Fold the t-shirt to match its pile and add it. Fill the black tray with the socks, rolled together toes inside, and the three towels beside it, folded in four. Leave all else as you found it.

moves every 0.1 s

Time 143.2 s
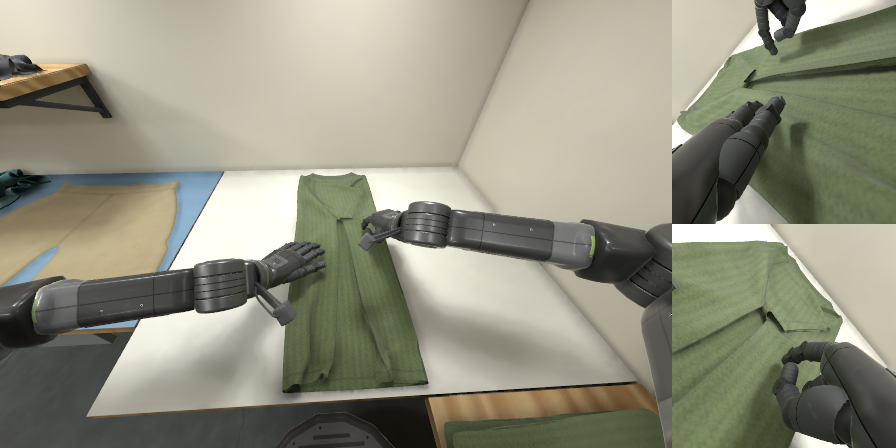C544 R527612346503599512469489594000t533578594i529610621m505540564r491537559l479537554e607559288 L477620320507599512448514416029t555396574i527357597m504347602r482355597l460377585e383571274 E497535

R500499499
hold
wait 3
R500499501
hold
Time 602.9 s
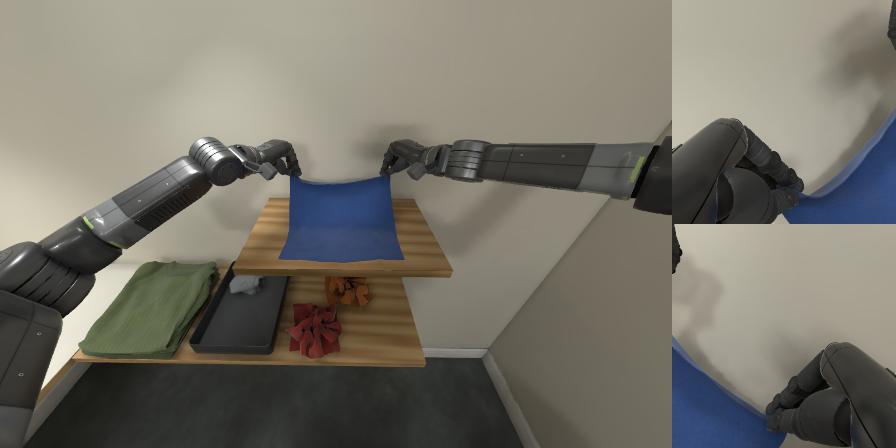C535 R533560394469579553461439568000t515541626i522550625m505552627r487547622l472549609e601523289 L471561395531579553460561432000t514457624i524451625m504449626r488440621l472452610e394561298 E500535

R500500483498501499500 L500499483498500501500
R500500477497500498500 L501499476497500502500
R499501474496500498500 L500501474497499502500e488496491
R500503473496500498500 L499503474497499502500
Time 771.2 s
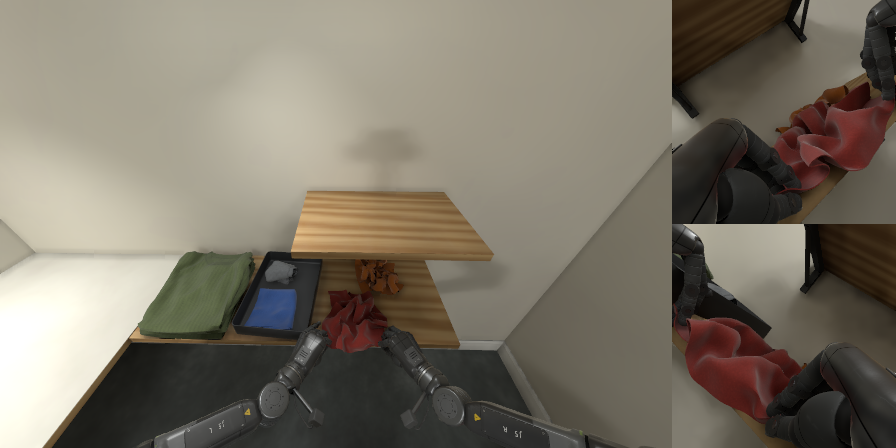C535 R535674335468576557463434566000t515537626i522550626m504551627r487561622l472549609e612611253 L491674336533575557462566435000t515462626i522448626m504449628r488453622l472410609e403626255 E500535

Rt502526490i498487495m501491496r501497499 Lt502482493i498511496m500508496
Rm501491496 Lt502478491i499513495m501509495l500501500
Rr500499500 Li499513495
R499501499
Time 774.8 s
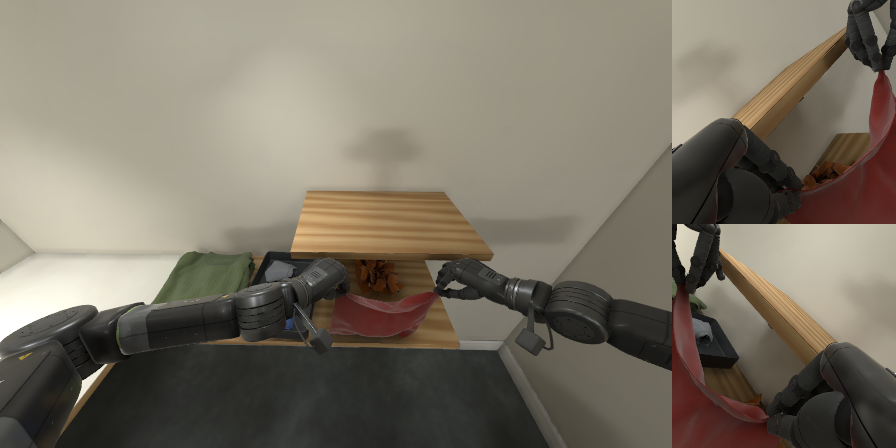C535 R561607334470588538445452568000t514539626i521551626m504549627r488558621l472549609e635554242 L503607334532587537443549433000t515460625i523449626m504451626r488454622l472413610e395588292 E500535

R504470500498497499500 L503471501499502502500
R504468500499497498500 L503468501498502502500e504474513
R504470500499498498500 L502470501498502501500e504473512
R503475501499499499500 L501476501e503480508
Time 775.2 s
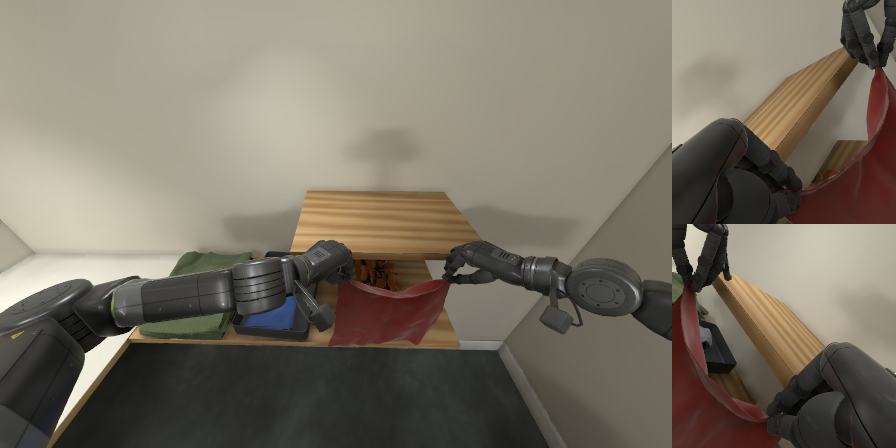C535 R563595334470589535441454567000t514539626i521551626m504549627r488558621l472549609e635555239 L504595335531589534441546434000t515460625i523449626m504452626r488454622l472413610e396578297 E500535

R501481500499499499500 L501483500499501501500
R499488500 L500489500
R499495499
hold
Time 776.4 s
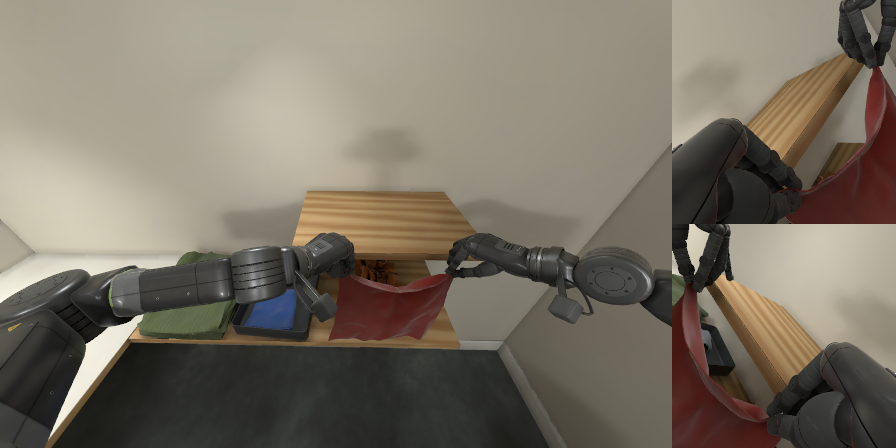C535 R563592335470589534441455566000t514539626i521551626m504549627r488558621l472549609e635555239 L505592335530589533440545434000t515460625i523449626m504452626r488454622l472412610e397575299 E500535

hold
hold
hold
hold
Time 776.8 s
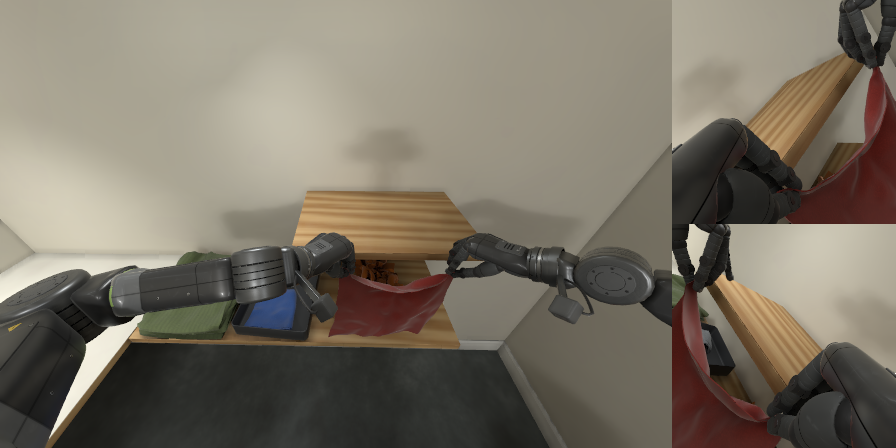C535 R563592334470589534441455567000t514539626i521551626m504549627r488558621l472549609e635555238 L505592335530589533440545434000t515460625i523449626m504452626r488454622l472412610e397575299 E500535

hold
hold
hold
hold
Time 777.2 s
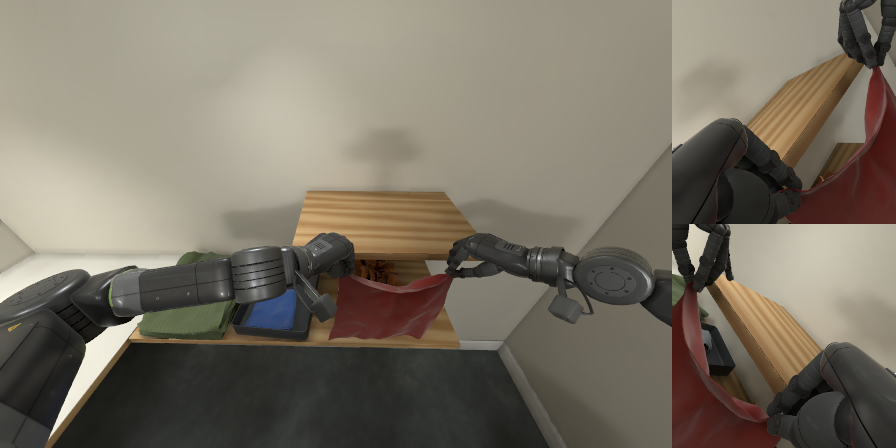C535 R563592334470589534440455566000t514539626i521551626m504549627r488558621l472549609e635555238 L505592335530589533440545434000t515460625i523449626m504452626r488454622l472412610e397575299 E500535

hold
hold
hold
hold
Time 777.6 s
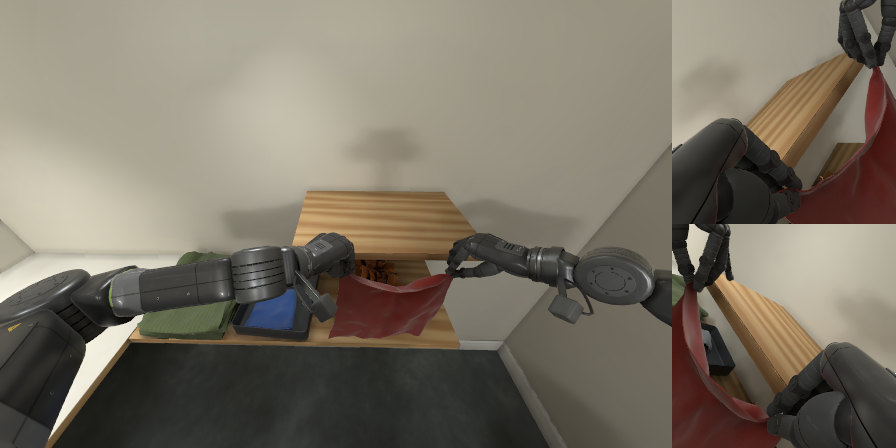C535 R563592334470589534441455567000t514539626i521551626m504549627r488558621l472549609e635555238 L505592335530589533440545434000t515460625i523449626m504452626r488454622l472412610e397575299 E500535

hold
hold
R500491500499500500500 L497491500
R502482502 L495483502499500500500
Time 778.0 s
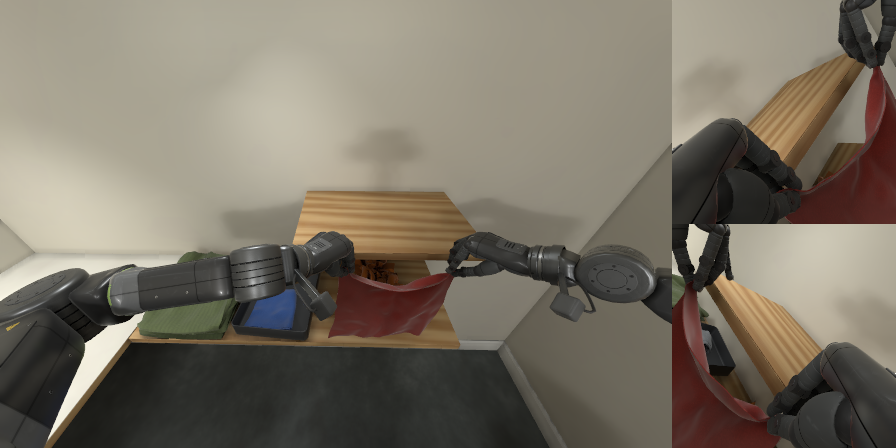C535 R563591335470589533441455567000t514539626i521551626m504549627r488558621l472549609e635555238 L504590335530589533440545434000t515460625i523449626m504452626r488454622l472412610e397574299 E500535

R503475506498500499500 L494476506499500501500
R504474510 L494474510499500502500
R503476516499501499500e498490515 L495477516499500501500
R502481521e497491518 L496481522500499500500
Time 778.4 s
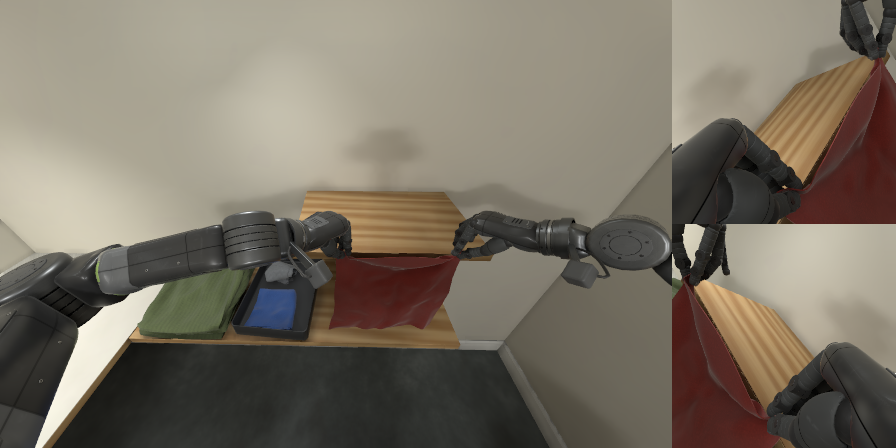C535 R565581340472590532441457568000t514540626i521551626m504549627r488558621l472549609e635551242 L502581340529590532439543433000t515460625i523449626m504452626r488454622l472412610e396567300 E500535

R500488526500502501500 L497488527501498499500
R500492530502502502500 L498492529502498498500
R500496532503503502500 L498496531502497498500
R499497531503503501500 L498498530502497498500
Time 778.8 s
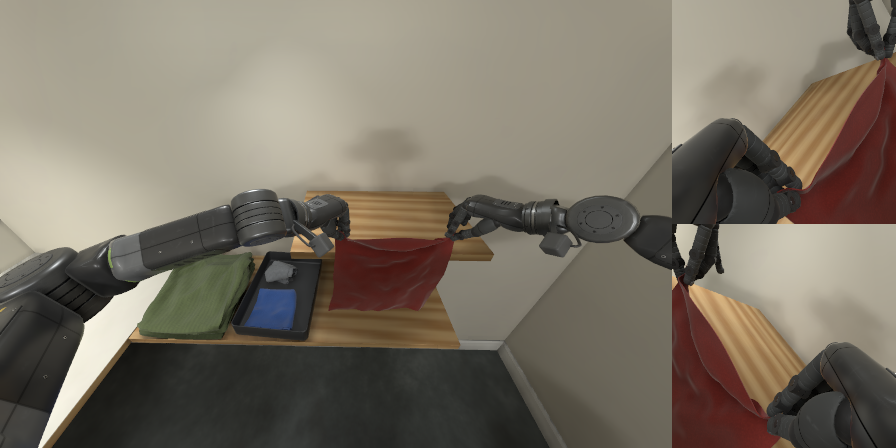C535 R566579352470589534444455569000t514539626i521551626m504549627r488558621l472549609e633547251 L502579352529589534442545432000t515460625i523449626m504452626r488453622l472412610e398566301 E500535

R499498530503503501500 L498499530503497498500e506499504
R499498529503503502500e492492522 L498499530503497498500e506500504
R499498529503504502500 L498498529503497498500
R500497529503504502500 L499497529503497497500
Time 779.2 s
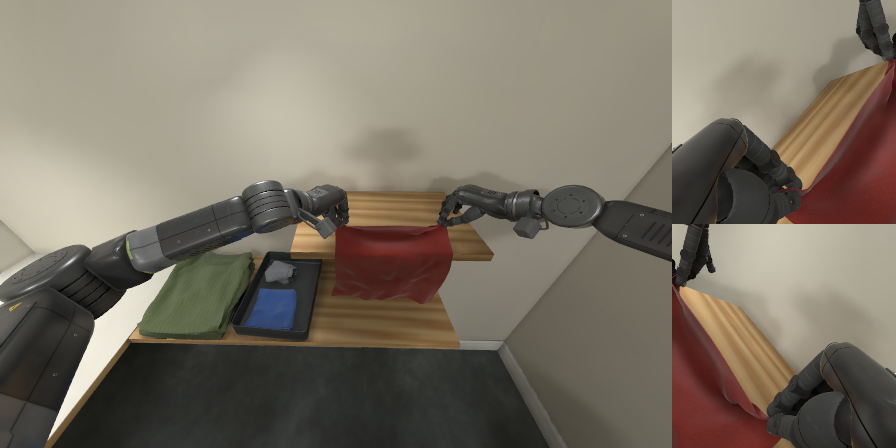C535 R566578364470587539448451570000t514539626i521551626m504549627r488558621l472549609e629544260 L502579365530587538446549431000t515460625i523449626m504452626r488453622l472412610e401566303 E500535

R500496530503504502500 L499496529503496497500
R499493530503504502500 L499493529503496498500
R499489529504504502500 L499489529504496498500
R499487527504504502500 L498487528504496498500
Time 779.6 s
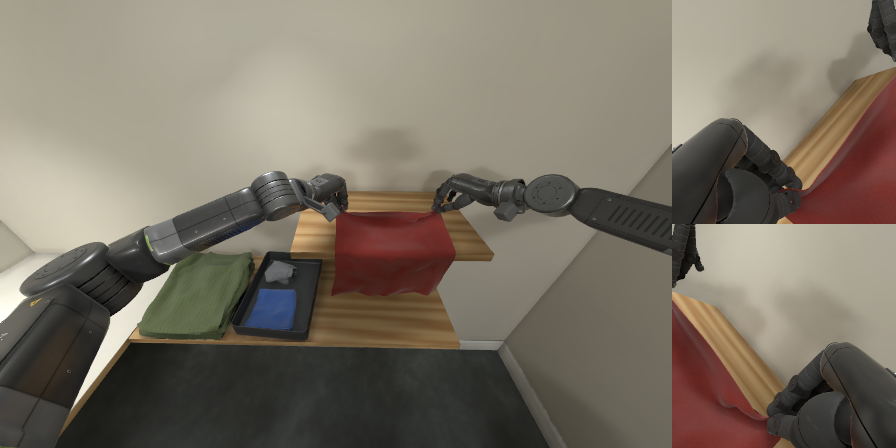C535 R566576375469585543452447570000t514539626i521551626m504549627r488558621l472549609e626543268 L502576376531585543451553431000t515460625i523449626m504452626r488453622l472412610e406567305 E500535

R499485526504504502500 L498485526504496497500
R498483524503504502500e489494517 L499483524504497497500
R499481521503503502500e489492515 L499481522504497498500
R499478519504503502500e490494514 L499479519504497498500
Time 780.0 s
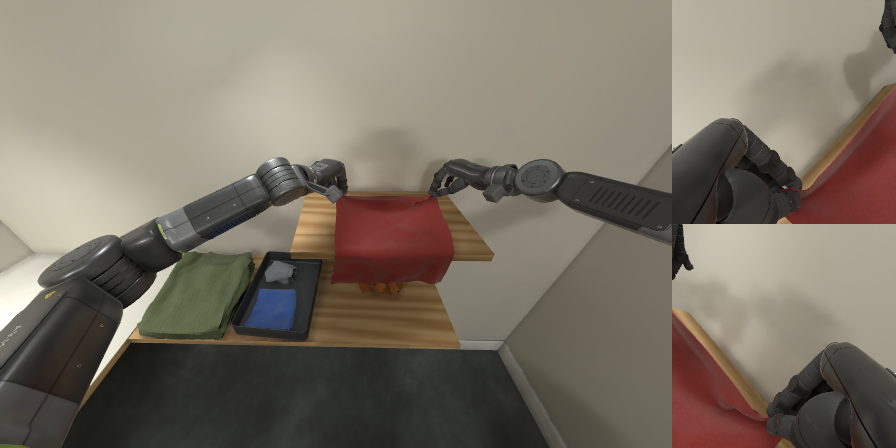C535 R566569386469582548458443570000t514539626i521551626m504549627r488558621l472549609e622541274 L503569387531582549456558431000t515460625i523449626m504452626r488453622l472412610e410565307 E500535

R499478516504503501500 L499478516503497498500
R499479513503503501500 L499479512503497498500
R499483509502502501500 L499483508e506490503
R499486506502501501500 L498487505502499499500
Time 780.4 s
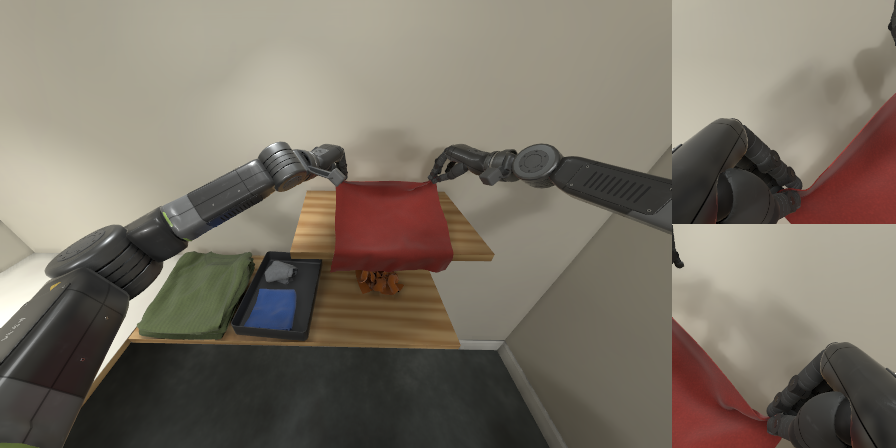C535 R566562392469580552461439569000t514539626i521551626m504549627r488558621l472549609e619539278 L503562392531579552459561432000t515460625i523449626m504452626r488453622l472412610e414561309 E500535

L498492502
L499496500501499499500
hold
hold
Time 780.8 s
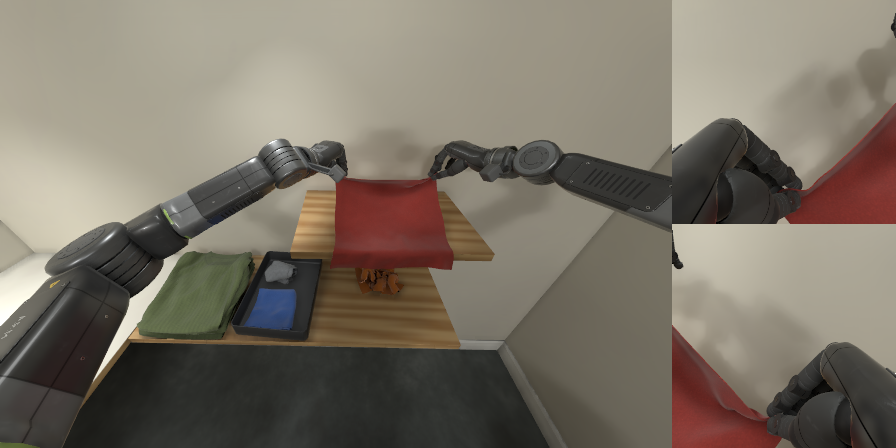C535 R566561393469579553461439569000t514539626i521551626m504549627r488558621l472549609e618539278 L503561393532579553461562432000t515460625i523449626m504452626r488453622l472412610e414561309 E500535

hold
hold
R498498498
L498499498
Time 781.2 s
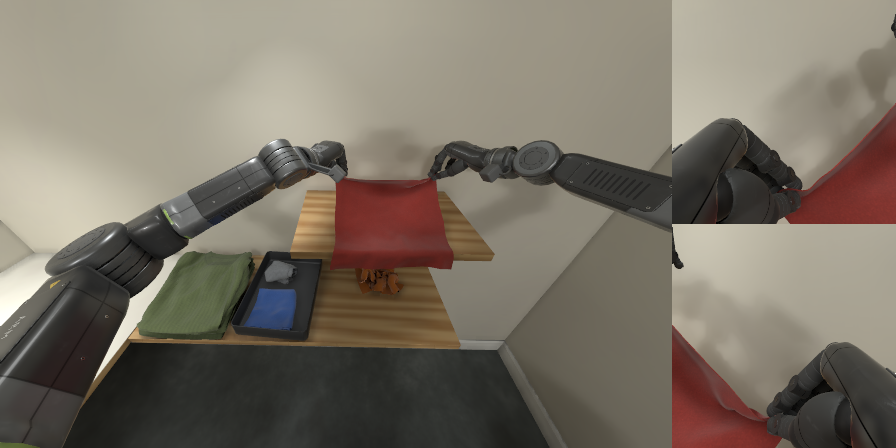C535 R566561392469579553461439569000t514539626i521551626m504549627r488558621l472549609e618539278 L503561393532578553461562432000t515460625i523449626m504452626r488453622l472412610e414561309 E500535

hold
R499498498
hold
hold
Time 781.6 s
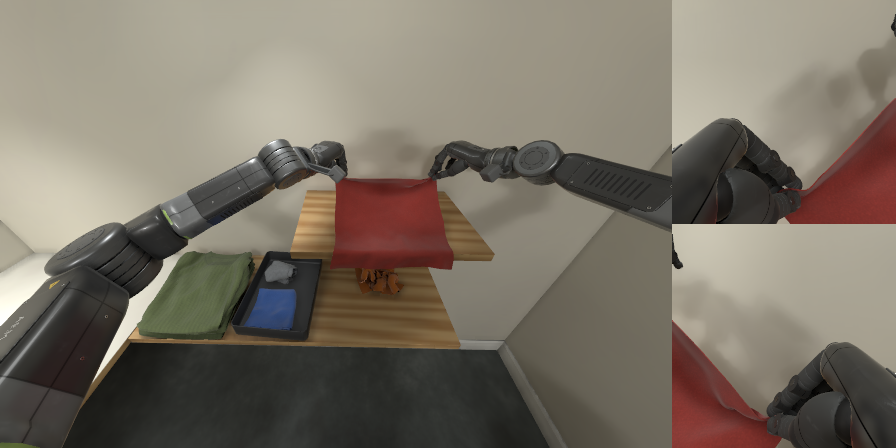C535 R566561392469579553461439569000t514539626i521551626m504549627r488558621l472549609e618539278 L503561393532578553461562432000t515460625i523449626m504452626r488453622l472412610e414561309 E500535

hold
hold
L498498499
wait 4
R498498500 L499499500
R498498502 L499499502
R498498505 L499499504500501501500
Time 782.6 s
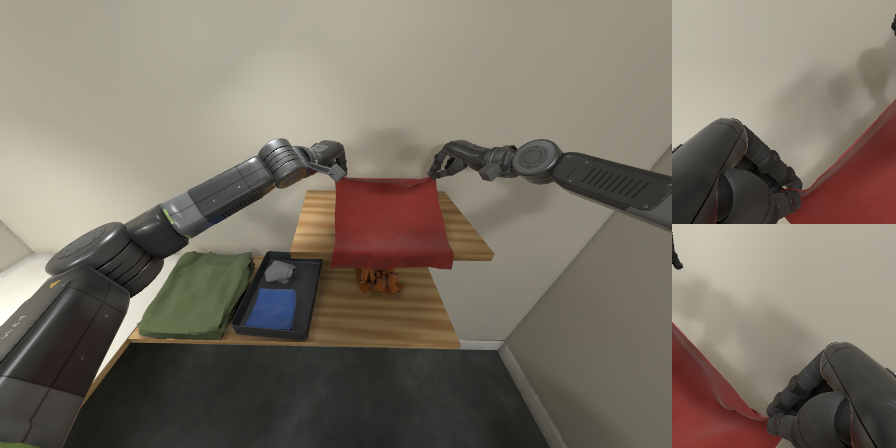C535 R566561393469579553461439569000t514539626i521551626m504549627r488558621l472549609e618539279 L502561394532578553461562432000t515460625i523449626m504452626r488453622l472412610e414561309 E500535

R498499506501501500500 L499499506
R498499506 L499499506
R498498505 L499499505
R498498503500500499500 L499498503
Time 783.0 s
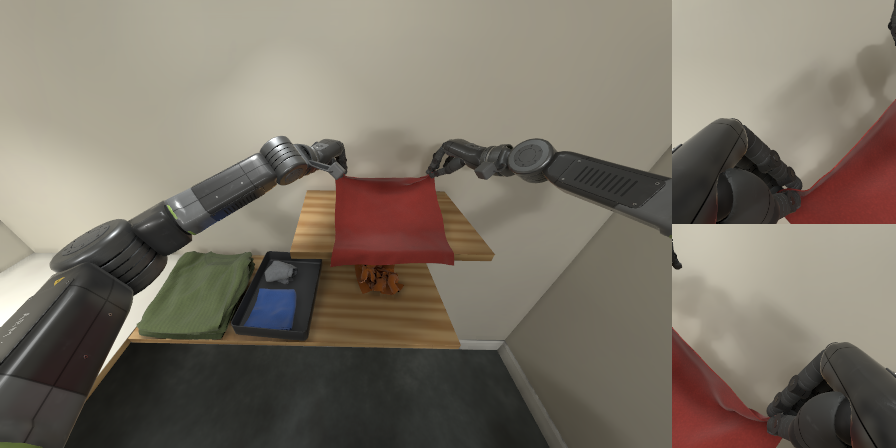C535 R566561396469579554462438569000t514539626i521551626m504549627r488558621l472549609e617540281 L503561397531579553459561432000t515460625i523449626m504452626r488453622l472412610e416560310 E500535

R499498501 L499498502
R499499500
hold
hold
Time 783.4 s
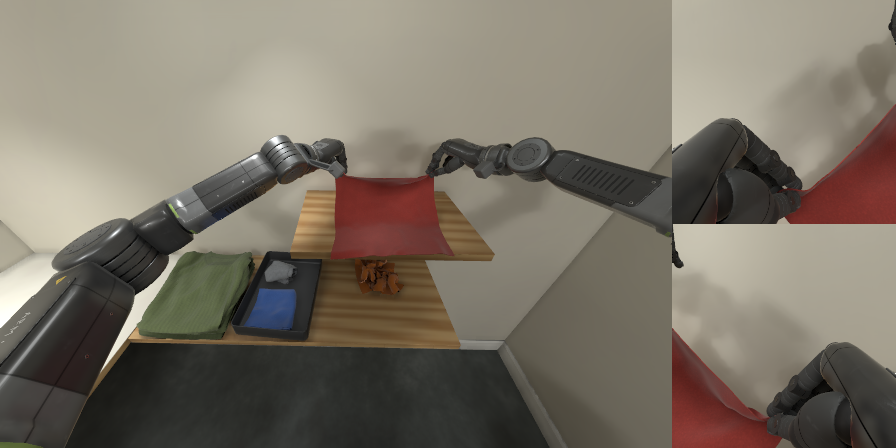C535 R566561397470579554461439569000t514539626i521551626m504549627r488558621l472549609e616540281 L503561397531579553460562432000t515460625i523449626m504452626r488453622l472412610e416559310 E500535

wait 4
R499498494 L499500493499500500500
R499499488499500499500 L499500487498500501500
R499500482497500499500 L498500480497499501500
R498500478496500498500 L498500476497499502500
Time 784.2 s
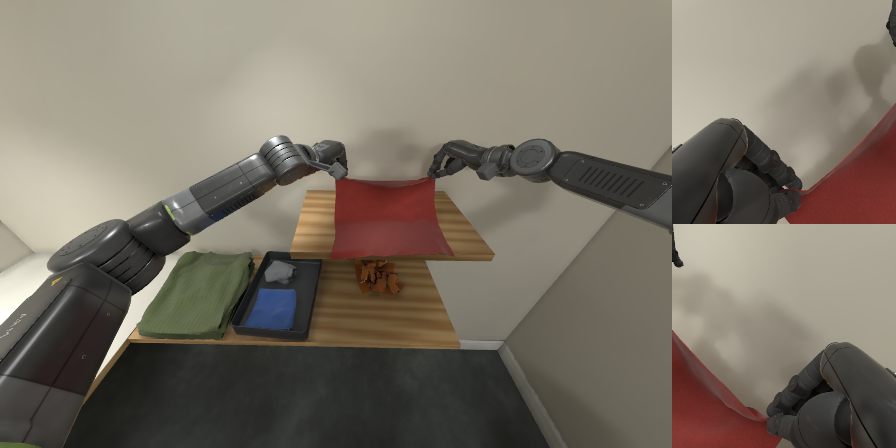C535 R566561393471580552461440570000t514539626i521551626m504549627r488558621l472549609e618538278 L503561393530580551459560431000t515460625i523449626m504452626r488453622l472412610e415560309 E500535

R498501477496500498500e506486486 L499502474497500502500
R498502476497500498500e506486486 L499503474496500502500
R498503476497500498500 L499504475
R498504476497500498500 L498505475497500501500
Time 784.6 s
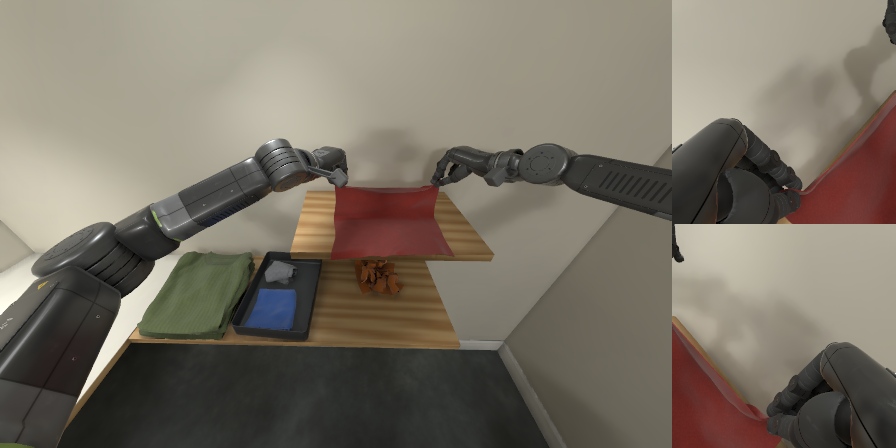C535 R566563384473583549459444572000t514539626i521551626m504549627r488558621l472549609e620533272 L502563383528583548458556428000t515460625i523449626m504452626r488453622l472412610e411560308 E500535

R498504476497500498500 L498505474497500501500e491499496
R497505475e508500486 L498504474497500502500
R497505476498499499500e509505486 L498505474
R497506476497499499500e509508487 L498507475497500502500
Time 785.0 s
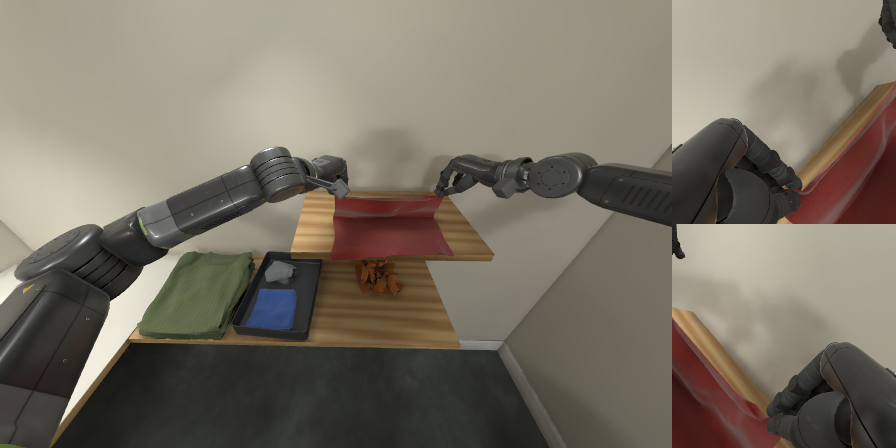C535 R565565375474585546458447574000t514539626i521551626m504549627r488558621l472549609e624532266 L502565373526585545457552426000t515460625i523449626m504452626r488453622l472412610e408560307 E500535

R497507478497500498500e508508489 L497508477
R497509479498500498500e509511489 L498509478497501501500
R497511480498500498500e509513490 L497512478
R497514480497500499500e508514490 L497513478498500501500
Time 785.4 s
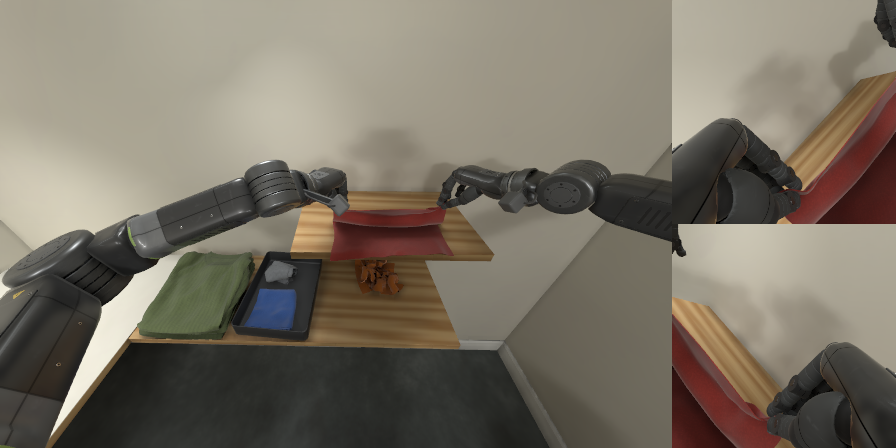C535 R565569367476587543457451576000t514539626i521551626m504549627r488558621l472549609e627536261 L501570365525587542456549425000t515460625i523449626m504452626r488453622l472412610e404562305 E500535

R497514481498500499500e508515491 L498515479498500502500
R498516481498500499500e507516491 L498516480497500502500
R498517482498500499500 L498517481
R498517482498500499500 L498518482498500501500
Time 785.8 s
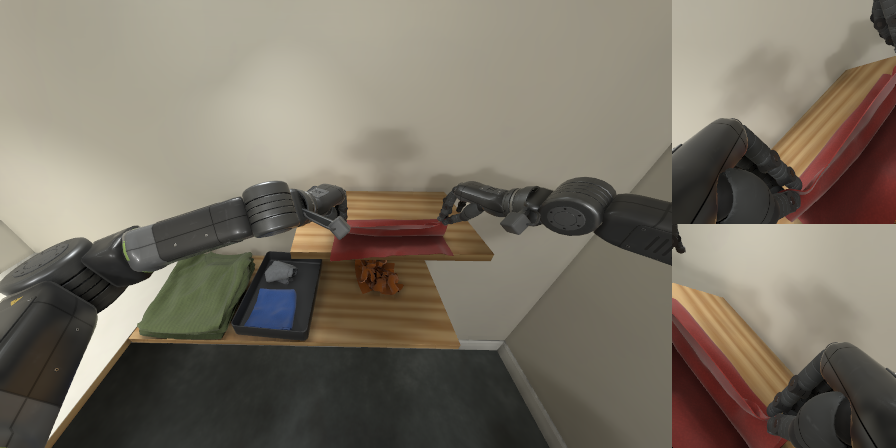C535 R564575361477588541457453577000t514539626i521551626m504549627r488558621l472549609e630542257 L501575358523589540455546423000t515460625i523449626m504452626r488453622l472412610e403564304 E500535

R498518483498500498500 L499519482498500501500
R498519484 L499519484498500501500
R499519489498500499500 L499518489498500501500
R499516495498500499500 L499516495498500501500
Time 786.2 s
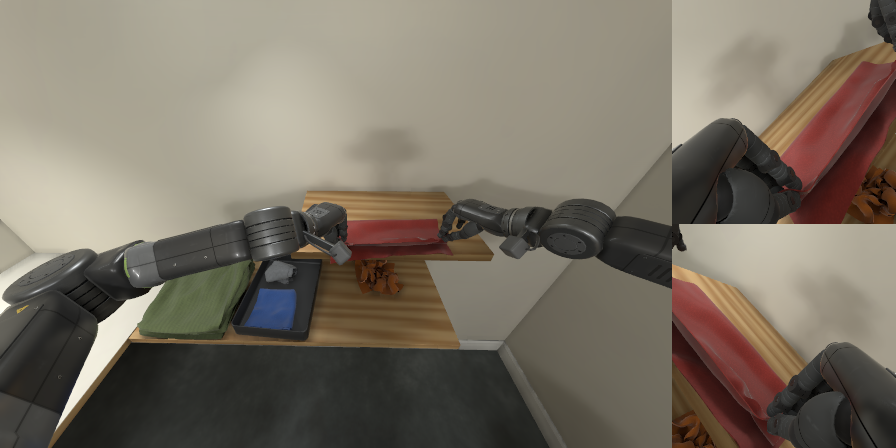C535 R564584354479590538456456578000t514540626i521551626m504549627r488558621l472549609e631545254 L501584351522590537455543422000t515460625i523449626m504452626r488453622l472412610e402569303 E500535

R499512500497500499500 L499513499498500502500
R498509501498500499500 L499510500498500501500
R498505500
hold
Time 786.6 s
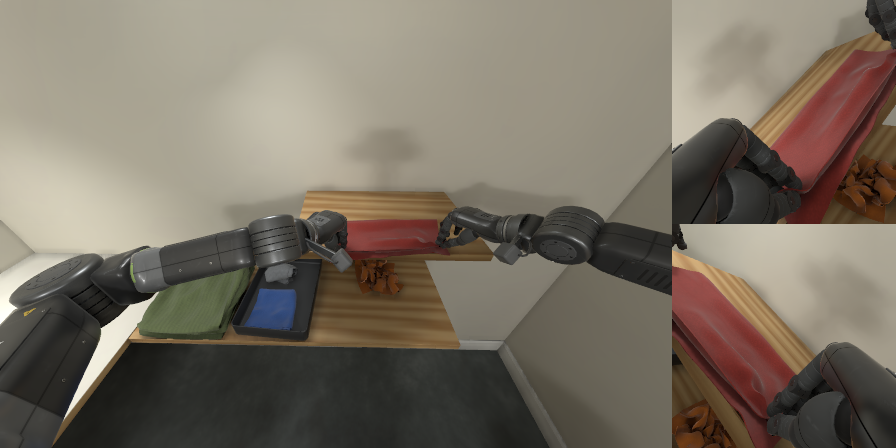C535 R564589354479591536456459579000t514540626i521551626m504549627r488558621l472549609e631546255 L501589351521591535454541421000t515460625i523449626m504452626r488453622l472412610e402571303 E500535

R499499498500499499500
hold
hold
hold
hold
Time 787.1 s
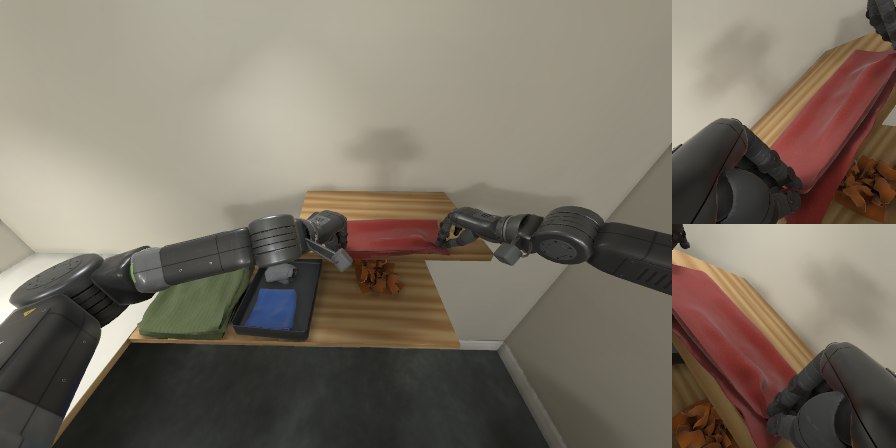C535 R564589354480591536455459579000t514540626i521551626m504549627r488558621l472549609e631546256 L501589351521591535454541421000t515460625i523449626m504452626r488453622l472412610e402570303 E500535

hold
R498496498499500499500 L498497498499500501500
R498494497497500498500 L499495497497500502500
R498491496495501498500 L499492497496500503500
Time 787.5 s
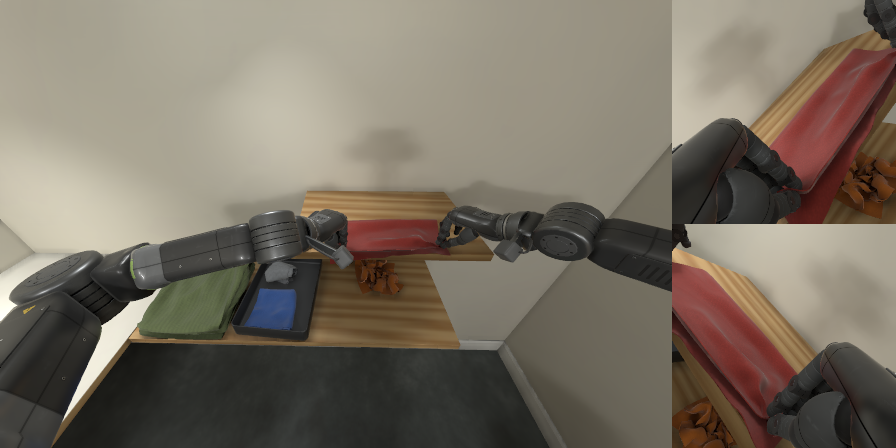C535 R564588354481592533454462580000t514540626i521551626m504549627r488558621l472549609e631545256 L501588351519593533453538420000t515460625i523449626m504452626r488453622l472412610e403569303 E500535

R499490495495501497500 L499490496495500503500
R499489495494500496500 L499489495494500503500
R499489494494500496500 L499489495494500504500e506483505
R498489495494500497500 L499490495494500503500e505484504
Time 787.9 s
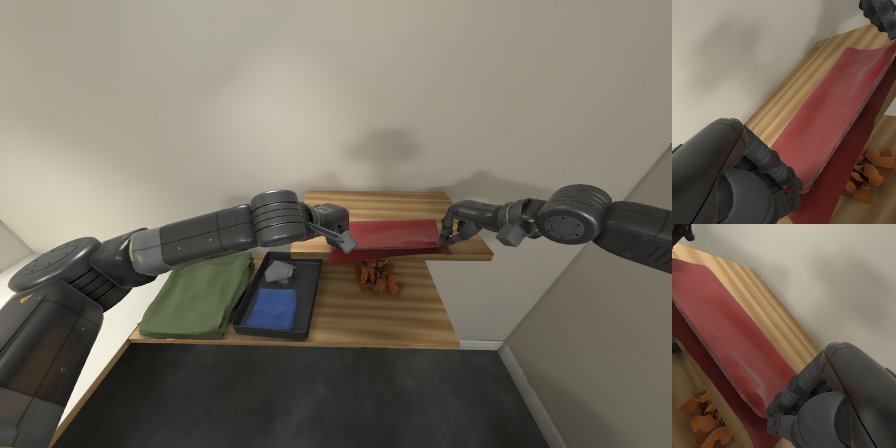C535 R564584352485595527453470583000t514540626i521551626m504549627r488558621l472549609e630542257 L501585349515595526452530418000t515460625i523449626m504452626r488453622l472412610e405564305 E500535

R498491495495500497500 L499491495495501503500
R498493497497500498500 L499493496497501502500
R499495497498500499500 L499495498498500502500
R499496498499500499500
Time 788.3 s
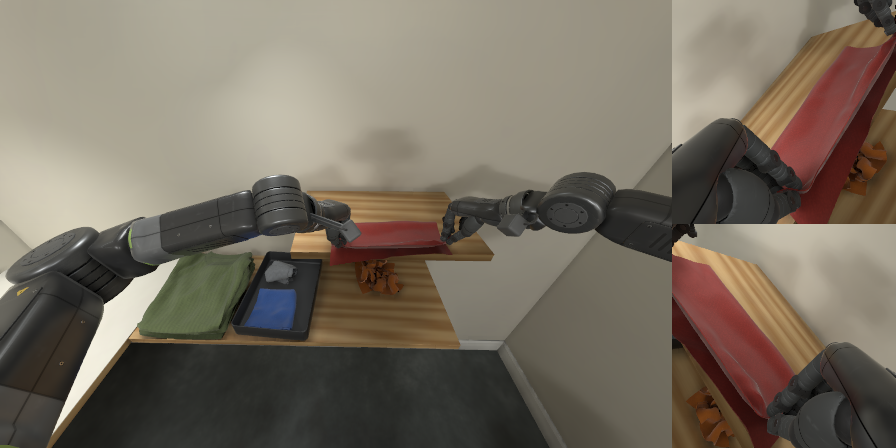C535 R564582351488597521453475585000t514540626i521551626m504549627r488558621l472549609e629540258 L501582348512597521451524416000t515460625i523449626m504452626r488453622l472412610e406560306 E500535

hold
hold
hold
R499501500501500500500 L498501498501500499500
R499504501502500501500 L498504498502500498500
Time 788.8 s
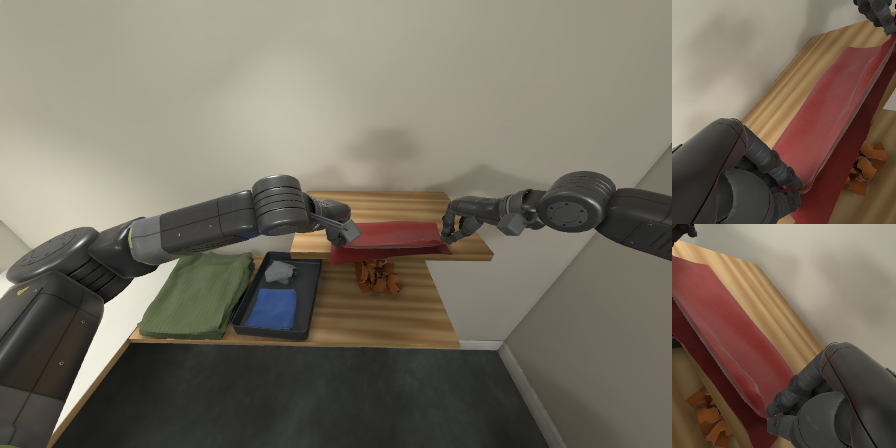C535 R564582351488597522453475584000t514540626i521551626m504549627r488558621l472549609e629540258 L501582348512597522451525417000t515460625i523449626m504452626r488453622l472412610e406560306 E500535

R499507502503500502500 L498507498503500498500
R500508503504500503500 L498508499504500497500
R500509504505500503500 L498509499505500497500
R500509503505500502500 L498509499505500497500
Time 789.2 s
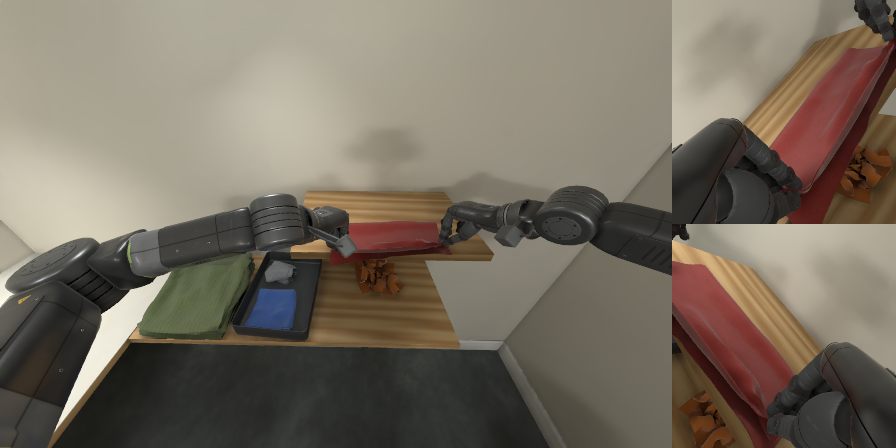C535 R564585353485595526453469583000t514540626i521551626m504549627r488558621l472549609e630542257 L501585348516595526452530418000t515460625i523449626m504452626r488453622l472412610e404564305 E500535

R499508502505500502500 L497508498505500497500
R499506502504500502500 L497507498504500497500
R499505502503500502500 L498505498503500498500
R499503501502500501500 L499503499502500499500
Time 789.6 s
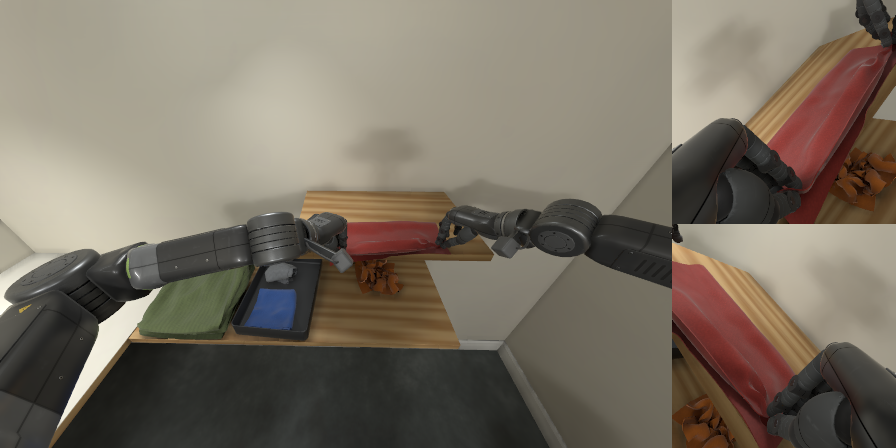C535 R564588354482593531454464581000t514540626i521551626m504549627r488558621l472549609e630545257 L500589348519593531453537420000t515460625i523449626m504452626r488453622l472412610e402568303 E500535

R500502500 L499501499
hold
hold
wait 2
R499499499496500497500t502520492i499489495m500495496r500501500l500502500 L498499499495500503500t502484493i498509496m501503497r499496500
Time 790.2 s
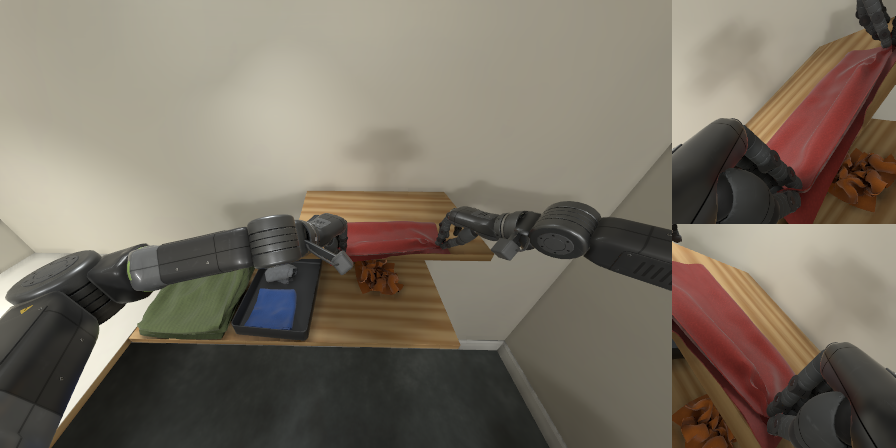C535 R564589354482593532454463581000t514540626i521551626m504549627r488558621l472549609e631545257 L501589348519593532453537420000t515460625i523449626m504452626r488453622l472412610e402569303 E500535

R499499499491500495500t501506496i500502499m500507499r500506501l499508501 L498499499490500505500t501501498i499491501m500488500r498485502l500501500
R499499499490500494500t501489499i500515500m500516499r500510501l499518501 L498498498489500506500t500521500i500477500m500475500r499473501l500503500
R500500498492500495500t500483499i499518499m500518500r500510500l500519500 L498499498492500505500t500529501i500475500m500473501r498471500l501505500
R500499496494500496500t501480500i499518499m500513499r500508500 L498499496494500504500t500527501i499481499m500482500r499477499l500500499
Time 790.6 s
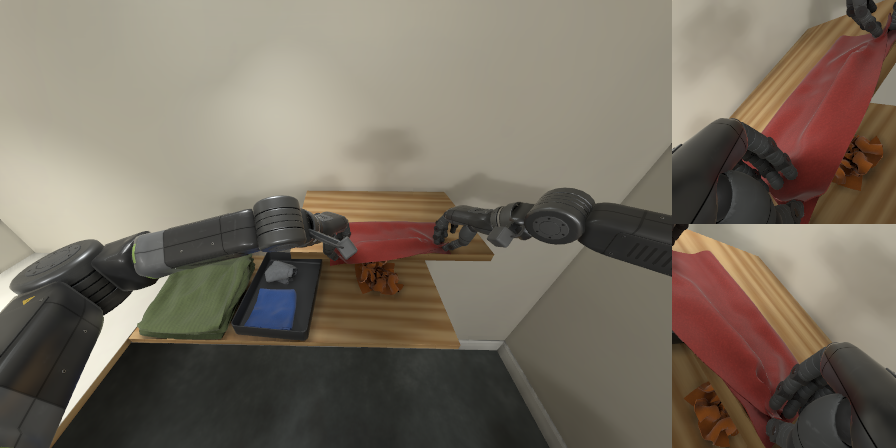C535 R565590354488597521452476584015t515533624i521562626m504562626r488566622l471565610e629542260 L500590347512597520451523416029t515475625i522430627m504430626r486430623l473418611e405565305 E500535

R500498496495500497500t500489500i499510500m500509500l501508499 L498498495495500503500t500514500i499488499m500488499r500490499l500498499
R499498496495500497500t500496500i500503500 L498498495495500503500r502495499l500496498
R499498497495500497500l501503500 L498498497495500503500l499496498
R500499497495500497500t500501500 L497499497496500502500l499496498
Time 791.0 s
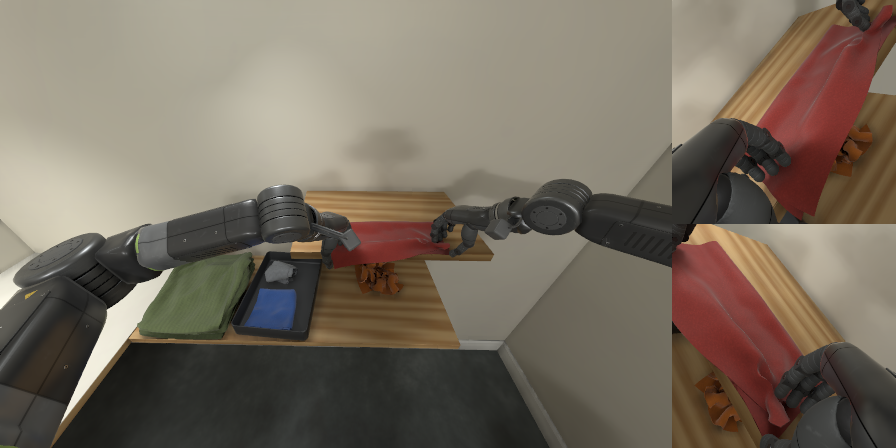C535 R565589353491598515452483586034t515522624i521572625m504571625r488571622l472572609e627540262 L499589346508599514450516415055t515489625i521418626m504419625r487419622l474419611e406563306 E500535

R500499497496500497500i500499500 L497499497497500502500l499496498
R500499496497500497500 L497500497497500502500
R500498497497500498500 L497499497
R500495497 L496500496502500498500
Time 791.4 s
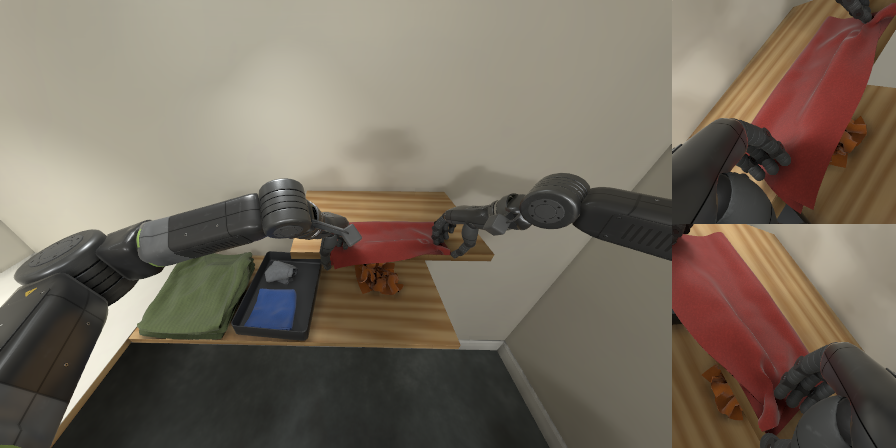C535 R566590351495599509451490587033t515523624i521571625m504571626r488571622l473574609e627539263 L499590345505599509450510414056t515489625i521418626m504418625r488418622l473419611e407562306 E500535

R499491498 L495500496507500496500e489504494
R497484498 L495504496511500493500e484510490
R496480499 L496505496513500492500
R496485499 L497504496510500494500
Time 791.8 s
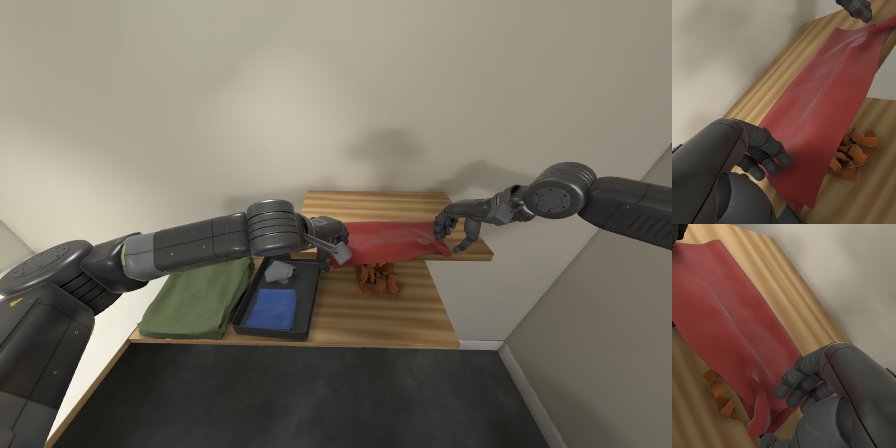C535 R565585351495600508451490587033t515523624i521571625m504571626r488571622l473574609e626537263 L497591344513597522451525416056t515489625i521418626m504418625r488418622l473419611e401565303 E500535

R498493499
L499499499
hold
R499499499
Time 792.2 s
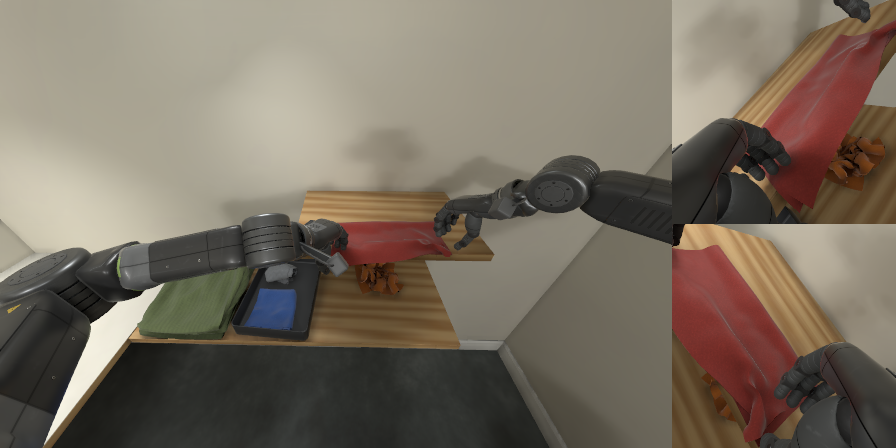C535 R565583351495600508451491587033t515523624i521571625m504571626r488571622l473574609e626537263 L497591344515595526452530418056t515489625i521418626m504418625r488418622l473419611e400567302 E500535

hold
R498498499500499500500t500502500i500498500m500497500r500498500l500498500
R496496502500496500500i500499500m500499500l500497500 L499500499501500499500
R494493505500493500500t500509498i500496499m500497499e495494507 L499500499503500498500
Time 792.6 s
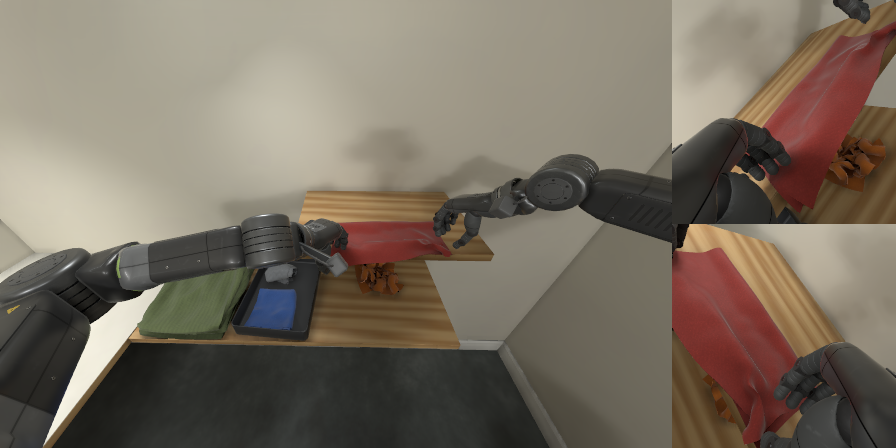C535 R565582352495600508448491585030t515524624i521569625m504569626r488569622l473572609e626537264 L497591344516595526452531418056t515489625i521418626m504418625r488418622l473419611e400567302 E500535

R489490509501490500500t500501500i500501500m500499500 L499501498505500497500
R486487512501487500500t500506499i500497500m500497499 L498502498507500496500
R482487513501485500500t500497501i500500501m500499500 L498503498508500496500
R480488513500485500500t500502500i500499500m500499500 L498502499508500496500
